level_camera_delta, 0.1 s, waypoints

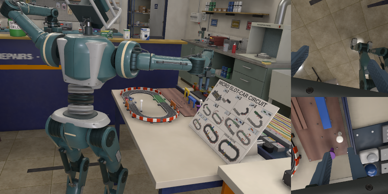R 385 432 1499, -1 100 -1, 96 1 26, 30. L -593 262 1696, 0 100 0, 94 0 -33, 110. Base. Camera 581, 2 33 95, 100 -6 0

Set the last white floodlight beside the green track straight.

R504552502501501500499 L501500500 B501500500
